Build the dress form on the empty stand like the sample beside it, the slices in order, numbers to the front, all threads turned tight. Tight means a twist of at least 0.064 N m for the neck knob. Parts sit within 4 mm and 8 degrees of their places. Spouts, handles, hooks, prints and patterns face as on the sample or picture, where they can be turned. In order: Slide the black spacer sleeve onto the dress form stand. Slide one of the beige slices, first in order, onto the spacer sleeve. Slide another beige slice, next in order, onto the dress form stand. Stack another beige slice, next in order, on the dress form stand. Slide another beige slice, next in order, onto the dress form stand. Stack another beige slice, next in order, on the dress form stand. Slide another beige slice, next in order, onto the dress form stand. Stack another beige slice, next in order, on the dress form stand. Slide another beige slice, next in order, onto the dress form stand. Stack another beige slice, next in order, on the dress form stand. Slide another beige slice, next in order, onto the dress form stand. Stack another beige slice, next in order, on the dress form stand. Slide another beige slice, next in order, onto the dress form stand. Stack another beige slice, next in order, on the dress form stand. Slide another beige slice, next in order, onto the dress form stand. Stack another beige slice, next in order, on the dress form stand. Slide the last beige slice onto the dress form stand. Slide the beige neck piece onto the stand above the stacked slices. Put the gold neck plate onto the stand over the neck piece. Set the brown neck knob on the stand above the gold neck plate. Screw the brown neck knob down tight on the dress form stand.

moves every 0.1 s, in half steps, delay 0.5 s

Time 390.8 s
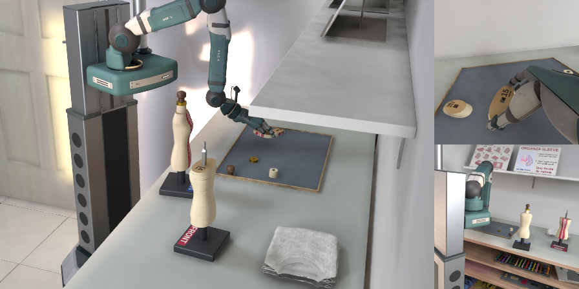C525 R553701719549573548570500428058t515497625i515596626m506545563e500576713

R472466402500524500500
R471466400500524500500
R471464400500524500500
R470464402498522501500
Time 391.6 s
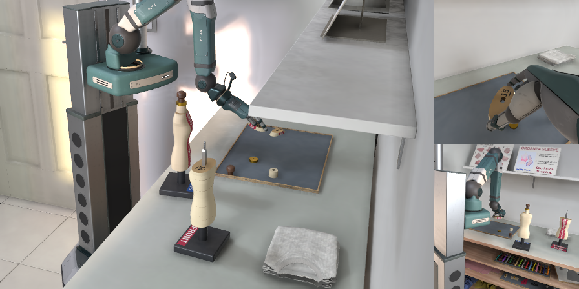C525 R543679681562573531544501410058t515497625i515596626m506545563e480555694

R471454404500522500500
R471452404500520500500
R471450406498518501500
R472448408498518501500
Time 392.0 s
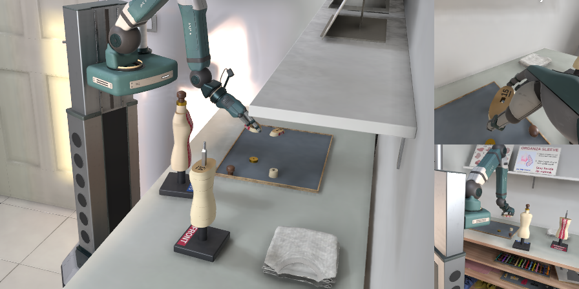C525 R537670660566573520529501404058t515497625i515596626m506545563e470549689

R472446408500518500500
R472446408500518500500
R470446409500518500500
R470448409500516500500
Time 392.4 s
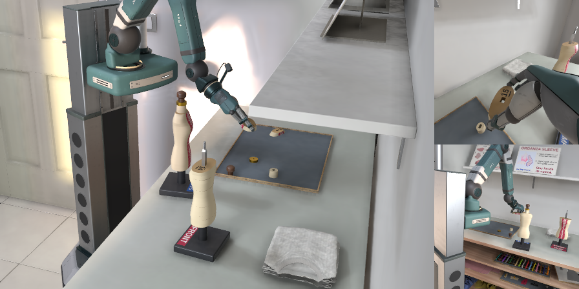C525 R532662643568573511515501401058t515497625i515596626m506545563e462545687

R471450406498516501500
R471454404498516501500
R469458405500516500500
R468462403500516500500
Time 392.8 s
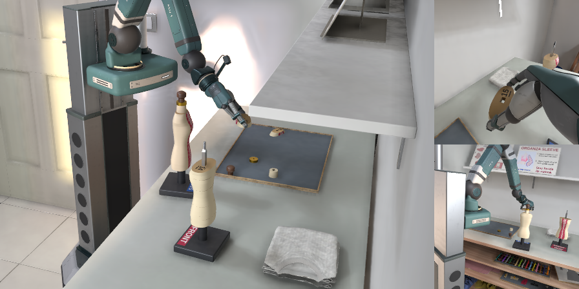C525 R527650623569573502502501400058t515497625i515596626m506545563e454541686

R467466401500514500500
R467472399498514501500
R466480397498514501500
R465488396500514500500
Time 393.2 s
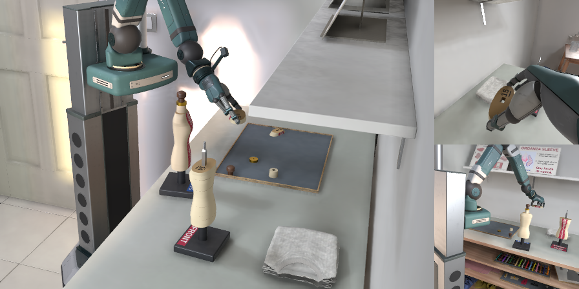C525 R521640603568573494490501400058t515497625i515596626m506545563e449540684

R466492397500514500500
R466496397498512501500
R466500402498512501500
R469504411499510498500
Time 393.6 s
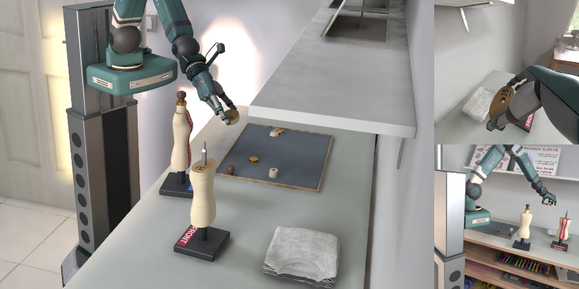C525 R514632580567573486479501402058t515497625i515596626m506545563e447544676

R475504428499508498500
R480504448498506501500
R486504467
R490502485
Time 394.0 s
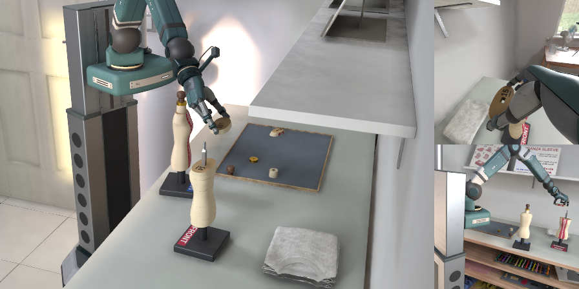C525 R508630561565573481471501404058t515497625i515596626m506545563e447549668

R496500495499502498500
hold
hold
R494500513
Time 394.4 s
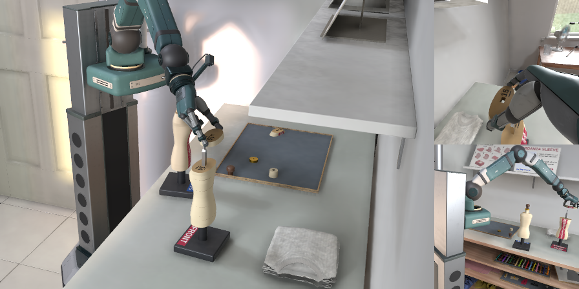C525 R503631545564573477465501406058t515497625i515596626m506545563e447557659

R491500527
R487500539
R486500542
R490506531
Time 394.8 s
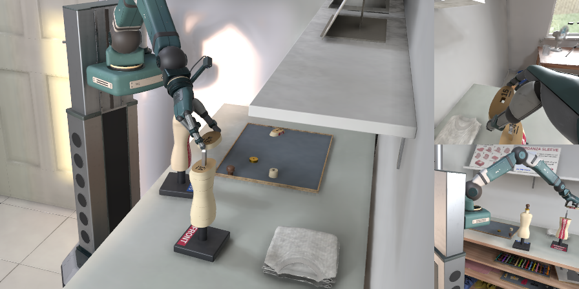C525 R502631543564573476464501407058t515497625i515596626m506545563e447558658

R494514519
R499518509
R501518502t501506501
R500518500
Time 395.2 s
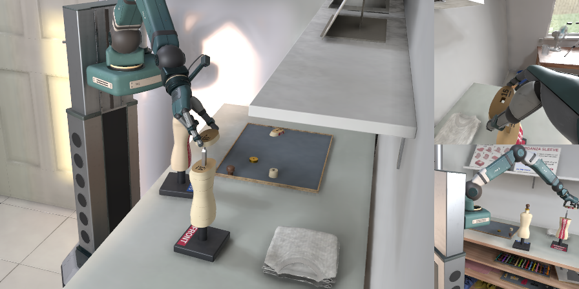C525 R500632548564573476464501407058t515497625i515596626m506545563e446555661

R500514500
hold
R500502500
hold
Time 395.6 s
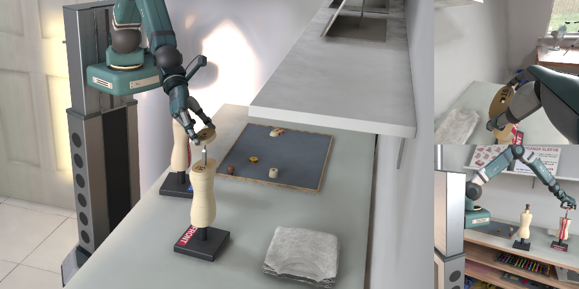C525 R499634552564573476464501407058t515497625i515596626m506545563e445552663

hold
R500506500
R500512500
R500518500
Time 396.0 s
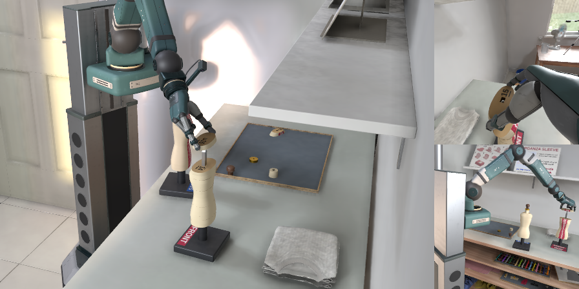C525 R499637552564573476464501407058t516497625i515596626m506545563e446554662

R500518500
R498518501
R498518501
R500520500
R500524500
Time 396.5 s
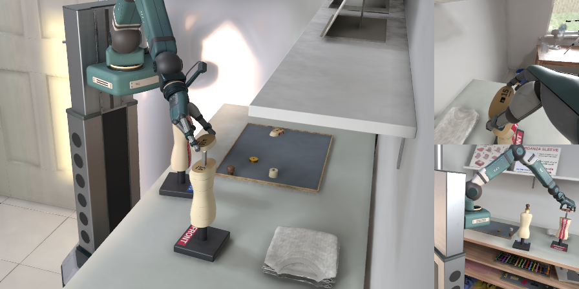C525 R499638552564573476464501407058t516497625i515596626m506545563e446555661

R500530500
R500532500
R500528500
R500524500
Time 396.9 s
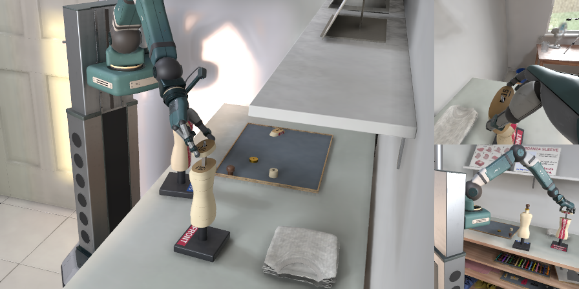C525 R499642552564573476464501407058t516497625i515596626m506545563e447556660

R500516500
R500510500t499505501i500495501
R500506500t500502500i500498500
Rt500499500i500501500
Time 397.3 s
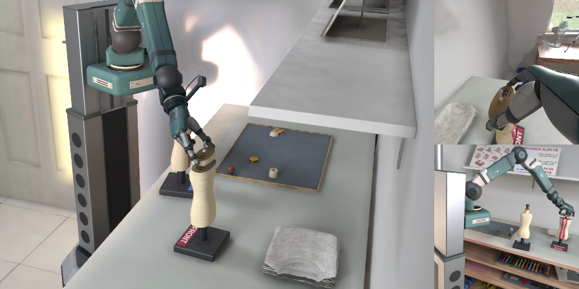C525 R499648552564573476464501407058t516497625i515596626m506545563e447558658

Rt500497500i500503500
Rt500495500i500505500
Rt500495499i500507499m500499505
Rt500496499m500499507
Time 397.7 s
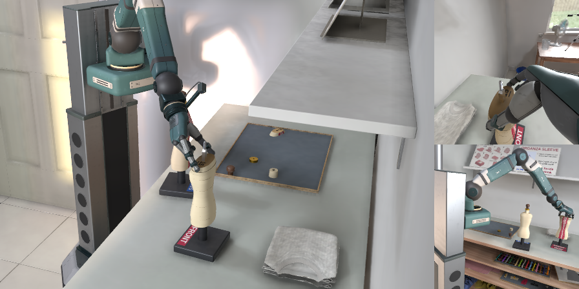C525 R499652552564573476464501407058t516497625i515596626m506545563e448560656

Rm500499507
Rm500500506
hold
hold
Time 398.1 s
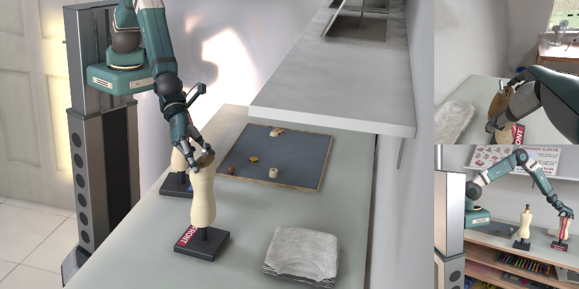C525 R499652552564573476464501407064t516493625i515600625m506545563e448560656

Rm500500501
hold
hold
hold
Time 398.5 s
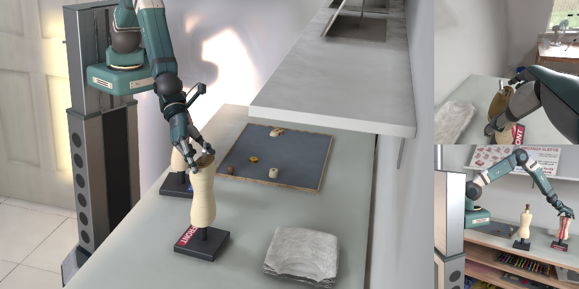C525 R499652552564573476464501407069t516489624i515605624m506543572e448560656

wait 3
R491488505t499511501i500483502
R480478510500502500500
R467474514500504500500t500513500i500486500
R463478522500504500500t500510500i500504500
R475484535t500511500i500507500
R492488552500498500500t500512500
R509492571500494500500t500501500i500492500
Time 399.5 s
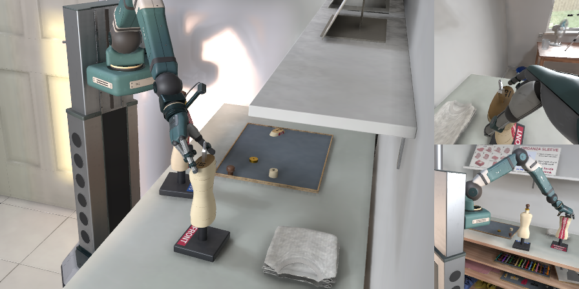C525 R498651553564573476464501407059t515495625i515595626m506543574e447558658

R521492586500490500500t500502500i500497500
R531494595503488503500t500502500i500490500
R537494599506484504500t500502500i500490500
R543494599507482506500t500502500
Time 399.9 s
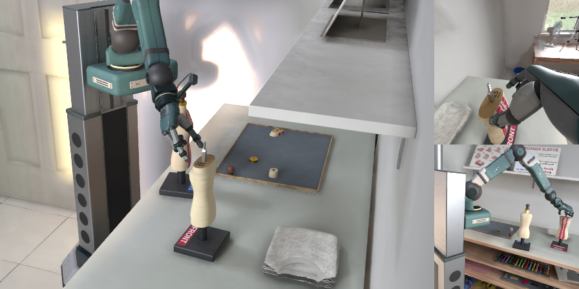C525 R492647557564573474462500408046t515507625i515594626m506543574e444553662

R546496600507482508500t500502500i500497500
R548500600507480508500i500497500
R548506600508478510500t500502500
R547510598509478512500t500502499i500495499
